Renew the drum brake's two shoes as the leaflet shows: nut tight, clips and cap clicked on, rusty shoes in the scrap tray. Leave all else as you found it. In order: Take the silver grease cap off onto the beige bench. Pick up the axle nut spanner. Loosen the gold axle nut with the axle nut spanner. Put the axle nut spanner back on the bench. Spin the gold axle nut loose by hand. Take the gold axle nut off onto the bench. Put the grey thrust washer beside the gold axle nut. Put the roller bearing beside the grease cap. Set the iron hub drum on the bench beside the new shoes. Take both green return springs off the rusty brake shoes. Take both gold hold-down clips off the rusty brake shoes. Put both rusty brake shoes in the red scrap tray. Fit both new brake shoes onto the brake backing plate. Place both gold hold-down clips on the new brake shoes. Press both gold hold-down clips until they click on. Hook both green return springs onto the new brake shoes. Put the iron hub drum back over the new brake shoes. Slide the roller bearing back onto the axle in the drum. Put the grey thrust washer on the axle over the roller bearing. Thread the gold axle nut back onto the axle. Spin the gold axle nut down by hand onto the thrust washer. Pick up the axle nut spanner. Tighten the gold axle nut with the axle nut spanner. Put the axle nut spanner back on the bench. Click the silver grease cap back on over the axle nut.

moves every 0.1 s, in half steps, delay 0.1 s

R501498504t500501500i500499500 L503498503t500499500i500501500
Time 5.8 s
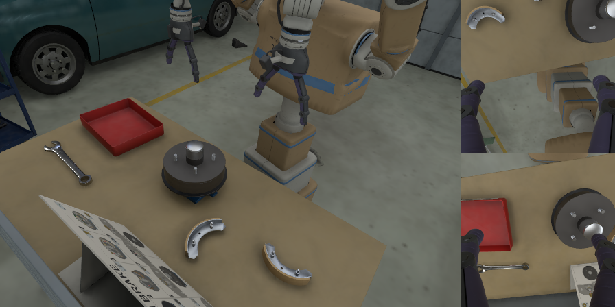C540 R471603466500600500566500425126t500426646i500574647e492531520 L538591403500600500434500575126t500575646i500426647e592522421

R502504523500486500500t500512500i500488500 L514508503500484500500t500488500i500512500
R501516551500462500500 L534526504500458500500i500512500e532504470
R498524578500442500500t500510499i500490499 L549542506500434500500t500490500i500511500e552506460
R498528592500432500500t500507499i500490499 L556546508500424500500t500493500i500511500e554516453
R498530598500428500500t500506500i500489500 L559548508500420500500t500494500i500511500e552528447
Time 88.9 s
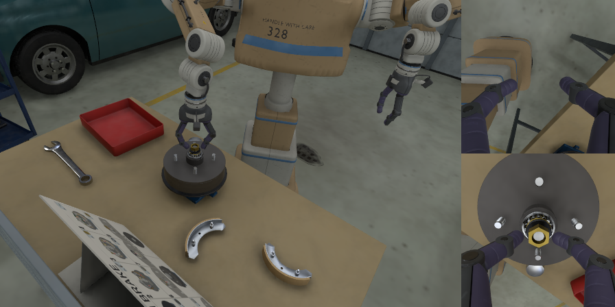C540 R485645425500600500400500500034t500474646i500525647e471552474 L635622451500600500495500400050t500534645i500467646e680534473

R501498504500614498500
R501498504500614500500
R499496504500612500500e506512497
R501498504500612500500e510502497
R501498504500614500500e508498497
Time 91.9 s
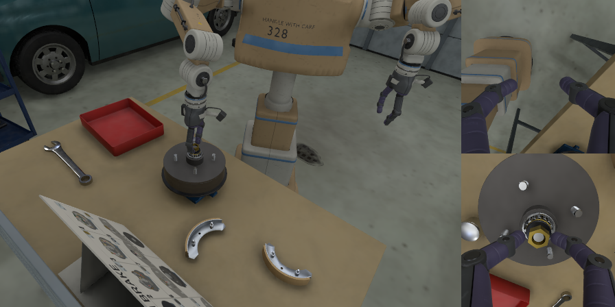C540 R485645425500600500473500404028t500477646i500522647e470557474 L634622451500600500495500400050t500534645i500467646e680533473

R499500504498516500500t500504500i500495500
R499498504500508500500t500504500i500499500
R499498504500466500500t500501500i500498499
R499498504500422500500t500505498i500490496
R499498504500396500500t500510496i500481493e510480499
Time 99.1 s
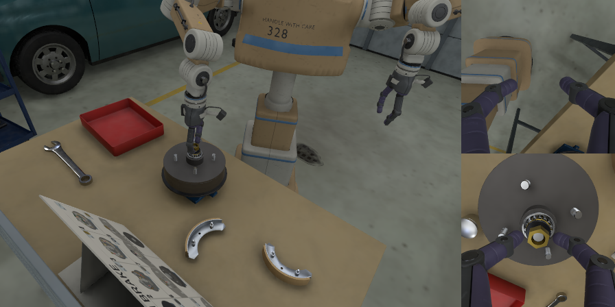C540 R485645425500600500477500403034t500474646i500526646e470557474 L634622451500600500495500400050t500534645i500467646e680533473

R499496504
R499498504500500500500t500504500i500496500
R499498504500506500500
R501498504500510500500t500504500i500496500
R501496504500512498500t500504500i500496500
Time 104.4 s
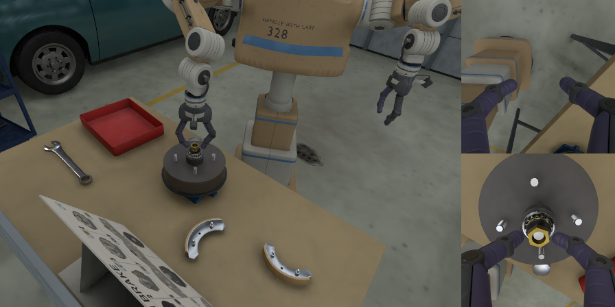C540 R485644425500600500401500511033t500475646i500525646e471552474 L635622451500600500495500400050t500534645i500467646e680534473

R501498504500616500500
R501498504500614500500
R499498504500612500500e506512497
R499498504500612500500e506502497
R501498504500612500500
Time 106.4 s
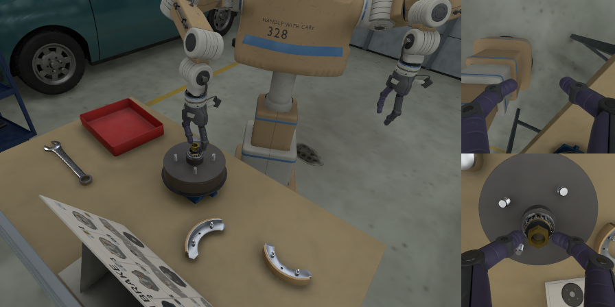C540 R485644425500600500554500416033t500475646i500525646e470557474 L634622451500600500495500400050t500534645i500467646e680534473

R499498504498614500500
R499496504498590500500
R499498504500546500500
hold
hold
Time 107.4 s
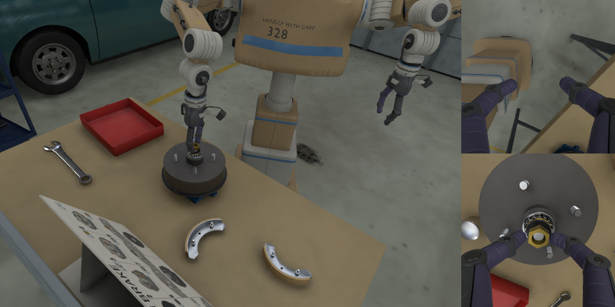C540 R485644425500600500474500403025t500479646i500520646e470558474 L634622451500600500495500400050t500534645i500467646e680534473

R499498504500506500500t500504500i500495500
R499498504500498500500t500504500i500501500
R499498504500460500500t500501500i500496499
R499498504500416500500t500506497i500487495e504482499
R501498504500392498500t500511495i500479492
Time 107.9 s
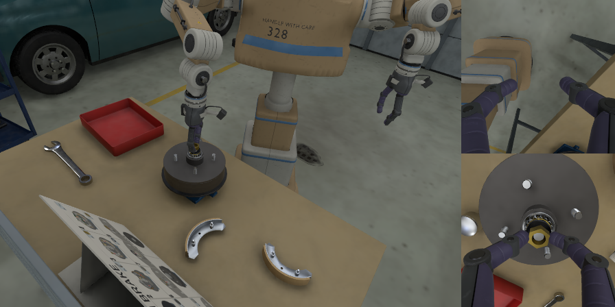C540 R485644425499600500489500401021t500481646i500519647e470558474 L635622451500600500495500400050t500534645i500467646e680534473

R501498504500386500500t500513495i500478491
R501496504500384500500
R499496504500384500500
R499496504500386500500
R501496504500386500500i500480492e506498497
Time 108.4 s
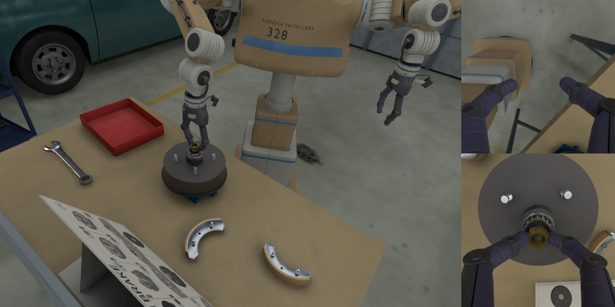C540 R485644425500600500585500447019t500482645i500517646e471552474 L635622451500600500495500400050t500534645i500467646e680534473

R501496504500386500500e502506498
R499496504500384500500
R499496504500386500500e506504497
R501496504500386500500
R501498504500386500500e504506497
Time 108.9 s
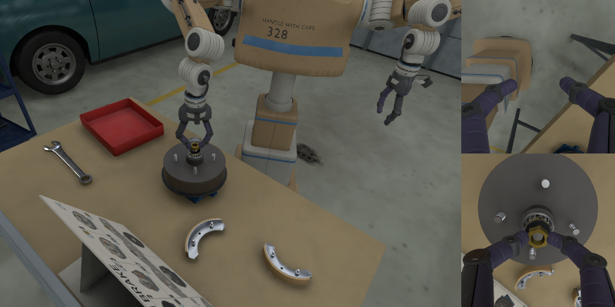C540 R485644425500600500590500543019t500482646i500517646e471552474 L634622451500600500495500400050t500534645i500467646e680534473

R501496504500384500500e504506497
R499496504500386500500
R499496504500384500500e506502497
R501496504500384502500
R501498504500386500500e504506497
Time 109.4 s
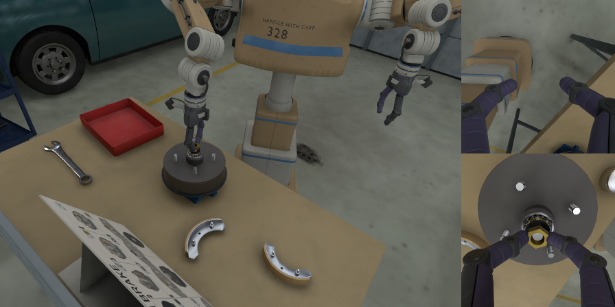C540 R485644425500600500521500598019t500482646i500517646e471552474 L635622451500600500495500400050t500534645i500467646e680534473

R501496504500388500500
R501496504500388500500e504506497
R501496504500386500500e502508498
R501498504500386500500
R501498504500388500500e506502497
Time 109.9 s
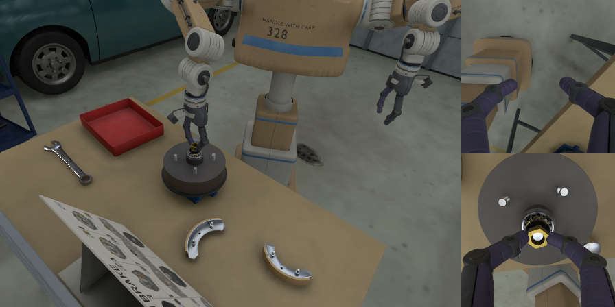C540 R485644425500600500422500562019t500482646i500517646e471551474 L634622451500600500495500400050t500534645i500467646e680534473

R501496504500394500500e502508498
R499496504500432500500
R501498504500470500500
R501498504
hold
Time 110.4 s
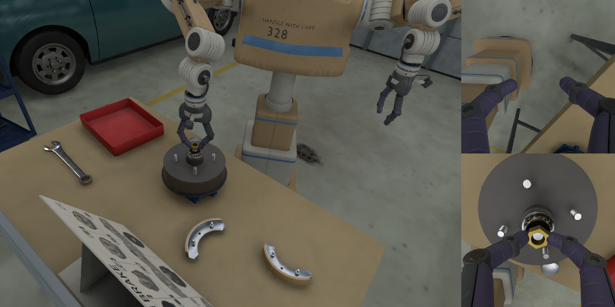C540 R485644425500600500401500516019t500482646i500517646e471552474 L634622451500600500495500400050t500534645i500467646e680534473

hold
R501494504
R501492504
R501490504
R501492504
R499494504
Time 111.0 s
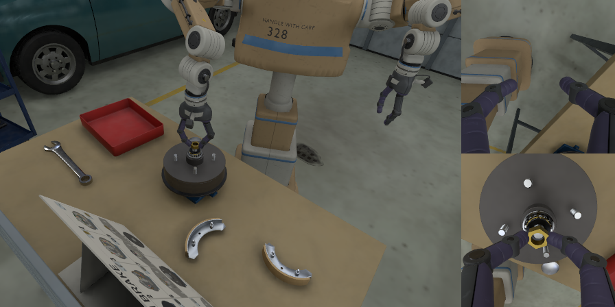C540 R485643425500600500401500516019t500482646i500517646e471551475 L634622451500600500495500400050t500534645i500467646e680534473

hold
hold
hold
R497462504
R487436510
R453456526500508500500
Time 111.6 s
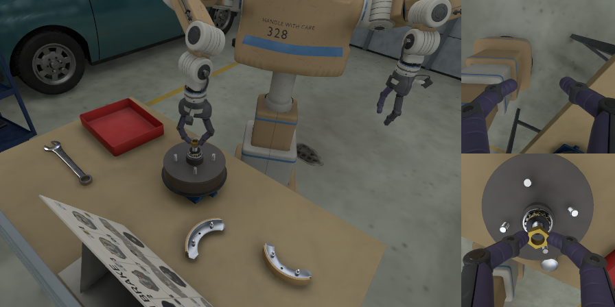C540 R485638425500600499401500516019t500482646i500517646e471550475 L634622451500600500495500400050t500534645i500467646e680534473

R417502545500514500500
R396534554500518500500
R395546556502518498500
R400550554502516498500
R400550554500516500500e435544545
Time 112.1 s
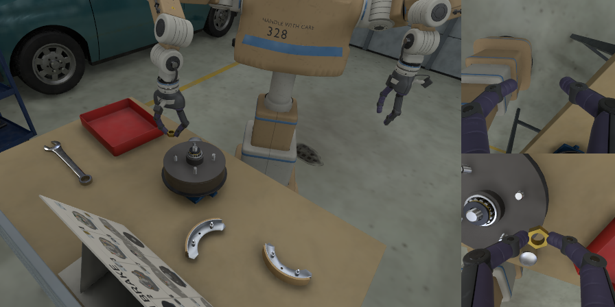C540 R463642437501600500404501528019t500482646i500517646e454549484 L634622451500600500495500400050t500534645i500467646e680534473

R402552553500516502500
R408560551500516502500
R430578537500512500500e475562522
R455596526500508500500e495570505
R478608515
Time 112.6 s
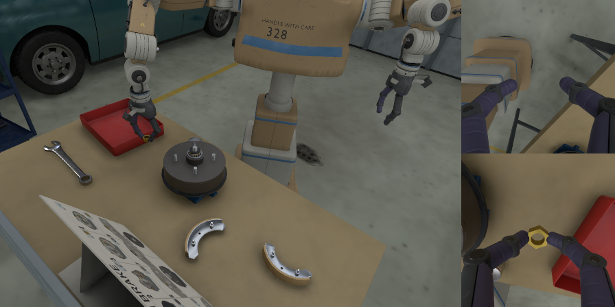C540 R440663448501600501409500541019t500482646i500517646e441565495 L634622451500600500495500400050t500534645i500467646e680534473

R495604505
R504584501
R504552499
R504522501t500514494i500481492
hold
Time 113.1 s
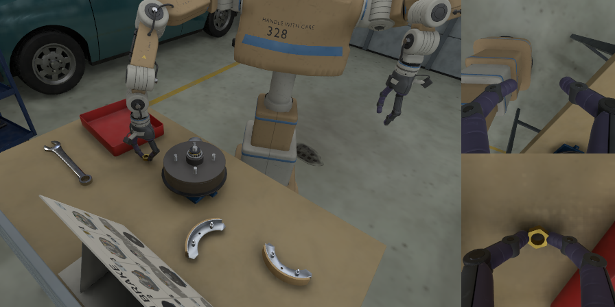C540 R439682449500600501409500541019t500482646i500517646e446576491 L634622451500600500495500400050t500534645i500467646e680534473

R502498502
R502498502498500500500
hold
R502496502
hold
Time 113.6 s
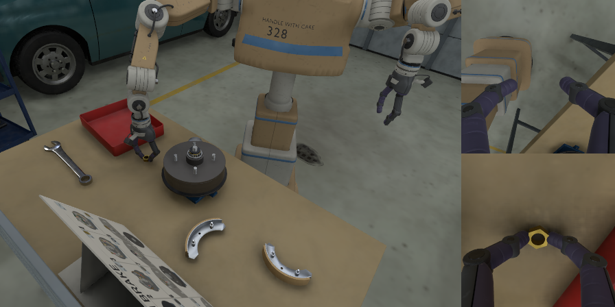C540 R439682449500600500409500541018t500482645i500517646e445577492 L634622451500600500495500400050t500534645i500467646e680534473

hold
R502496502
R502496500
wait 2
R503496504
hold
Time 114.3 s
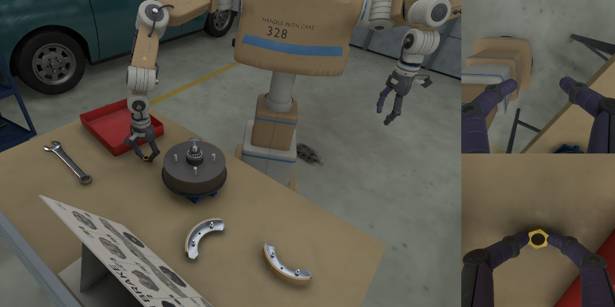C540 R439682448500600500409500541018t500482645i500517646e446577491 L634622451500600500495500400050t500534645i500467646e680534473

Rt500507498i500490497
R500494502t500501500i500499500
Rt500498500i500502500
Rt500496500i500504500
Rt500490500i500510500
Rt500490500i500510500
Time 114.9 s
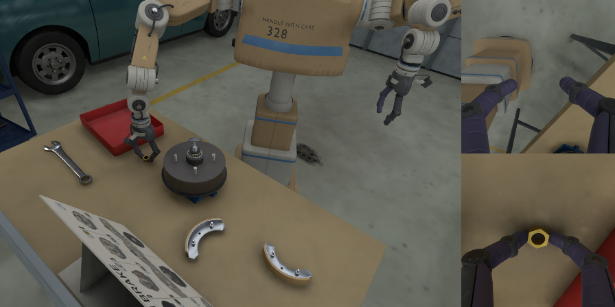C540 R439682448500600500409500541024t500479646i500520647e446576491 L634622451500600500495500400050t500534645i500467646e680534473

Rt500494500i500507500
hold
R501476504
R501440504
R500404502
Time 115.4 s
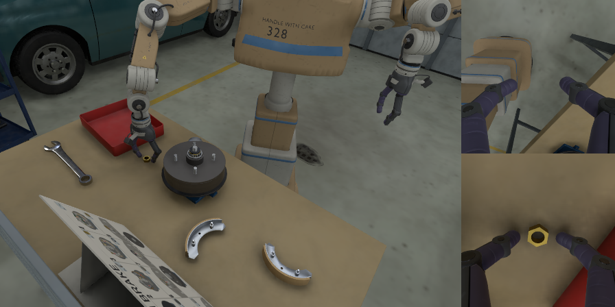C540 R439680448500600500409500541042t500470646i500529647e445575492 L634622451500600500495500400050t500534645i500467646e680534473

R502386502
R502376502
R502370502
R516380496
R536390485
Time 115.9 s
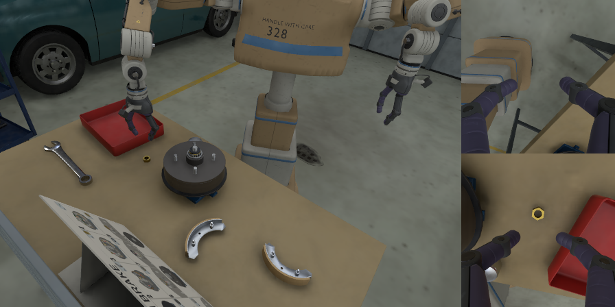C540 R439653448500600499409501541042t500470646i500530647e439559498 L634622451500600500495500400050t500534645i500467646e680534473

R565422471
R591458458
R610484449e570482432
R614496447e581488429
R612496447e586492434
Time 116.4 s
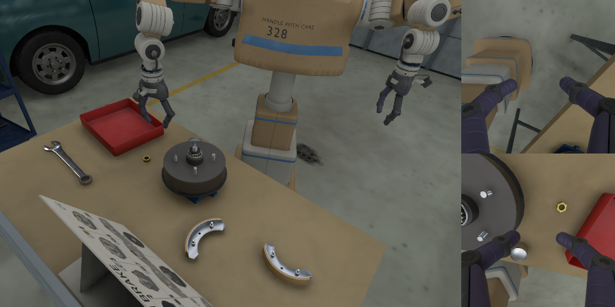C540 R460637438500600500409500541042t500470646i500530647e451549487 L634622451500600500495500400050t500534645i500467646e680534473

R612496449500500500500e591504438
R601502452
R580514463
R549518477
R521508493
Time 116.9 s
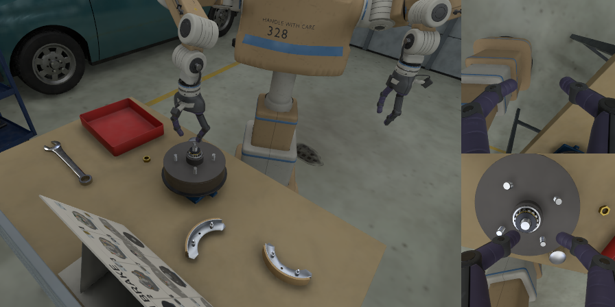C540 R483638426500600501409499541042t500470646i500530647e468551476 L635622451500600500495500400050t500534645i500467646e680533473

hold
hold
hold
hold
hold
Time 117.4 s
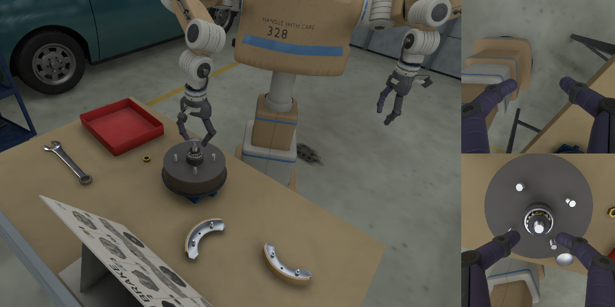C540 R485639425500600500409500541042t500470646i500530647e471552475 L634622451500600500495500400050t500534645i500467646e680533473

R497500504
hold
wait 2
Rt500498501i500502500
Rt500487504i500512503
Rt500472504i500528503
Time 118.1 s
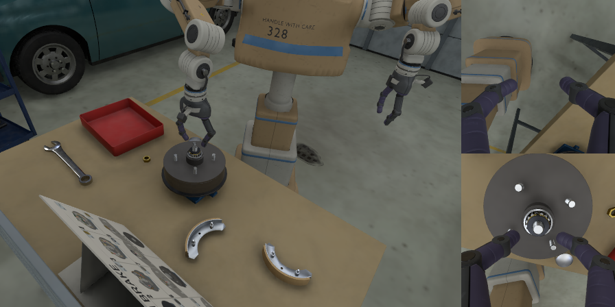C540 R485639425500600500409500541050t500466648i500533648e471552475 L635622451500600500495500400050t500534645i500467646e680533473

Rt500466501i500538500
Rt500472497i500532497
Rt500481495i500518496
hold
hold
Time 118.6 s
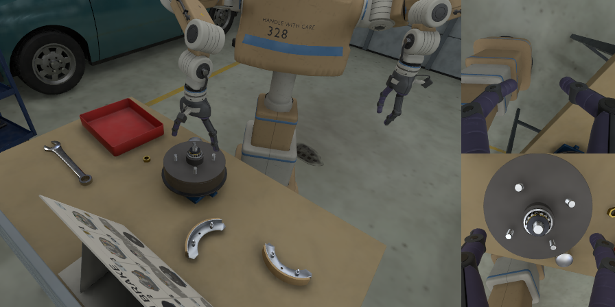C540 R485639425500600500409500541126t500426646i500573647e471552475 L634622451500600500495500400050t500534645i500467646e680533473

Rt500499500
Rt500513501i500489500
Ri500488500
Rt500511499i500489499
Rt500507499i500490499
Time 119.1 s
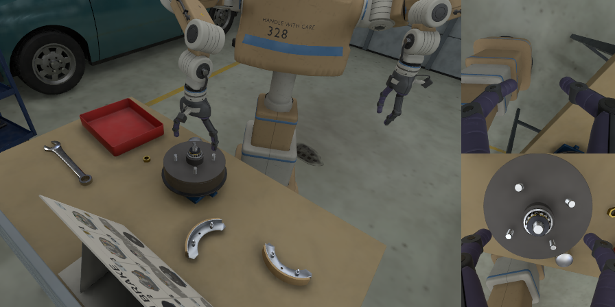C540 R485639425500600500409500541109t500437647i500563647e471552475 L634622451500600500495500400050t500534645i500467646e680533473

Rt500506500i500489500
Rt500505500i500488500
Rt500506500i500488498
Rt500507500i500488494
Rt500508500i500487488
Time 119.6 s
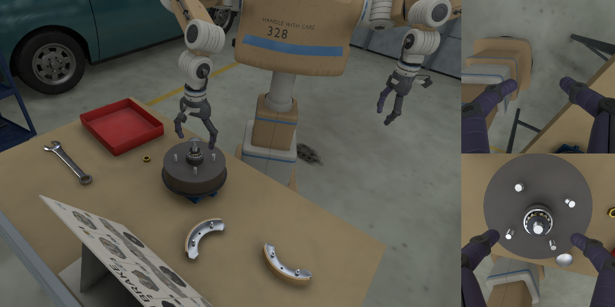C540 R485639425500600500409500541078t500448646i500543644e471552475 L634622451500600500495500400050t500534645i500467646e680533473

Rt500508499i500487486
Rt500508496i500491490
Rt500508492i500497495
Rt500509490i500499499
Rt500512490i500499500
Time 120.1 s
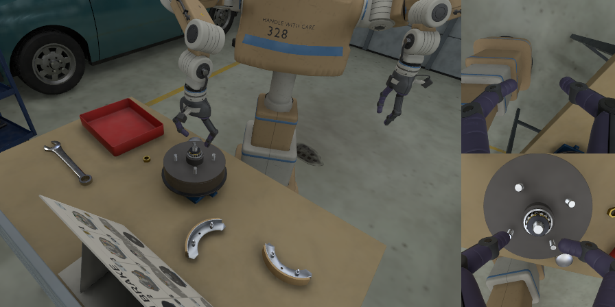C540 R485639425500600500409500541053t500460640i500530630e471552475 L634622451500600500495500400050t500534645i500467646e680533473

Rt500507500i500494499
Rt500496504i500499500
Rt500498499i500501500
Rt500502492
Rt500505493
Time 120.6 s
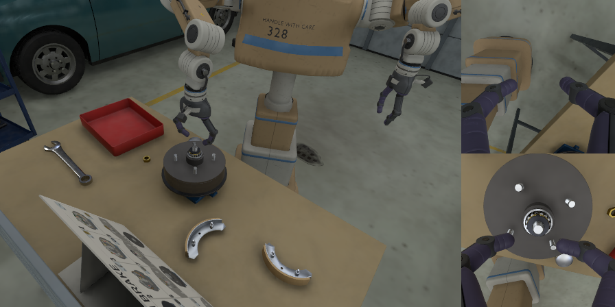C540 R485639425500600500409500541045t500467634i500528630e471552475 L634622451500600500495500400050t500534645i500467646e680533473

Rt500502498i500499500
Rt500501500i500494498
Rt500501499i500501500
Ri500497499
Ri500503501
R499504504
R499514504
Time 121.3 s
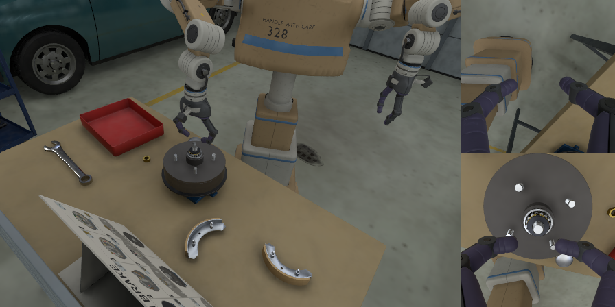C540 R485639425500600500409500541040t500470630i500527630e471552475 L634622451500600500495500400050t500534645i500467646e680533473

R499522504
R501524504
R501524504
R501526504
R499524504
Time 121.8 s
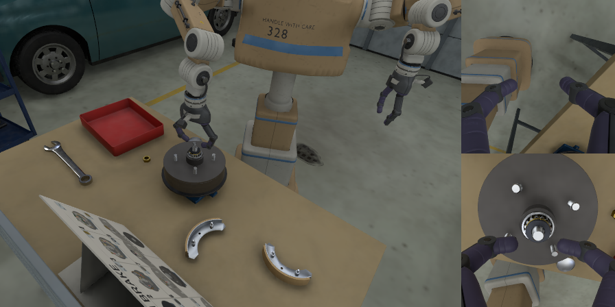C540 R485645425500600500409500541041t500470630i500528630e471555474 L634622451500600500495500400050t500534645i500467646e680533473

R499524504
R499518504
R500508502
hold
hold
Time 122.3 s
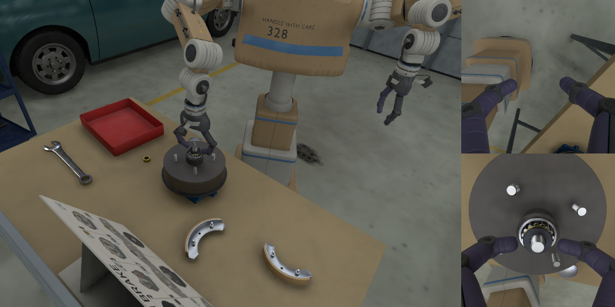C540 R485651425500600500409500541042t500470630i500528630e471559473 L634622451500600500495500400050t500534645i500467646e680533473

hold
R499498504t500506500i500495500
hold
Rt500505500i500495500
Rt500503500i500495500
Ri500495500
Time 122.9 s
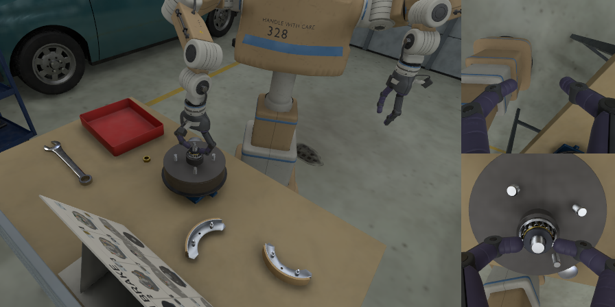C540 R485651425500600500409500541031t500476630i500523630e471559473 L634622451500600500495500400050t500534645i500467646e680533473

Rt500497500i500495500
Rt500499499i500498499
Rt500502499i500496498
hold
Rt500504499i500494498
Rt500504499i500493498
Rt500505499i500492497
Rt500505498i500491496
R501490504t500506498i500489496
R501476504i500489495
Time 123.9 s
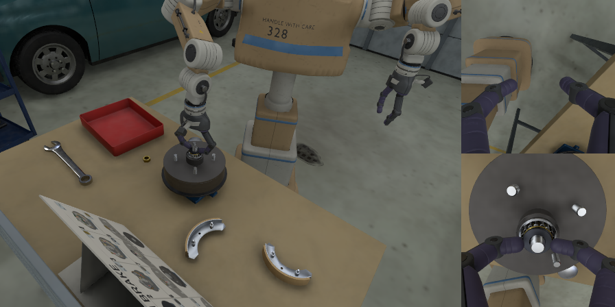C540 R485650425500600500409500541027t500477630i500521631e471559474 L634622451500600500495500400050t500534645i500467646e680533473

R491452509
R472426518t500507497i500489495
R442442532
R410488548
R387528559
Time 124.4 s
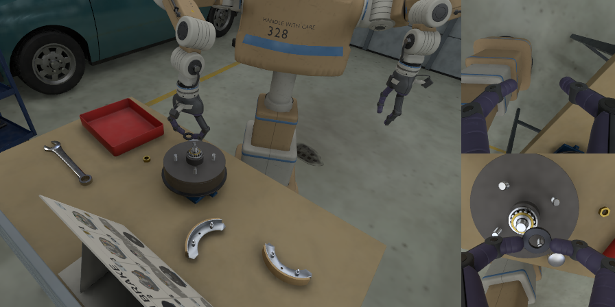C540 R477639429500600500409500541027t500476631i500520631e465551477 L635622451500600500495500400050t500534645i500467646e680533473

R383542562
R383546562
R385548562
R402564551
R425588540
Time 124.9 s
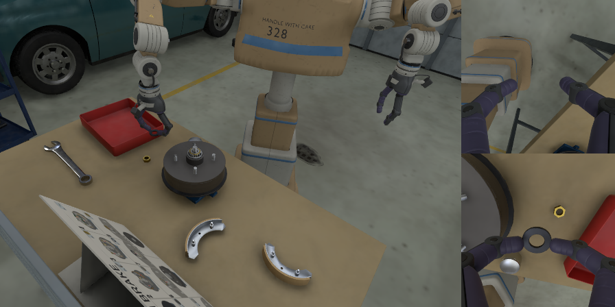C540 R445653445500600500409500541027t500476631i500520631e442558493 L634621451500600500495500400050t500534645i500467646e680534473

R455602526
R481602513
R497578504
R502536502
R504506501
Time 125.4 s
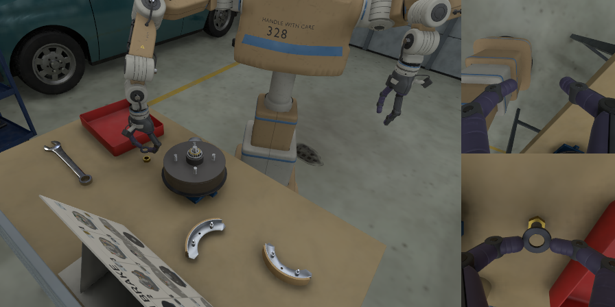C540 R439675449500600501409500541027t500476631i500520631e444571492 L634622451500600500495500400050t500534645i500467646e680534473

hold
hold
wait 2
R504494499
hold
hold
